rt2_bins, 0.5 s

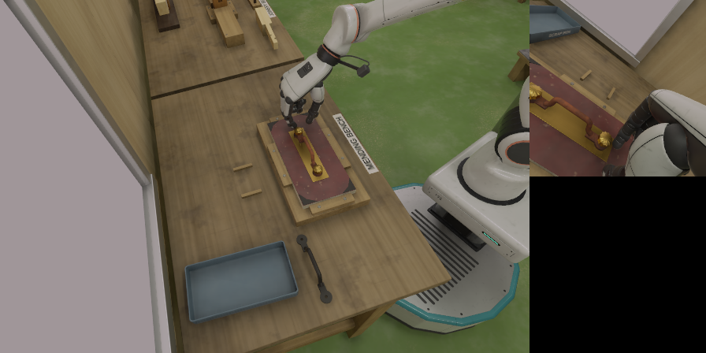R 379 -444 80, 0 1 -100, 95 -30 0, 13, tips 20 42 177, 21 92 178, 9 62 105, -14 57 94, -31 56 85. Base. Camera 808 82 754, -27 -51 -81, -82 56 -8

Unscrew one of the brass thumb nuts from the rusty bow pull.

0 160 153 128 128 128 128 231 130 126 128 129 126 127 128 128 128 128 128 128 128 128 128 128 128 128
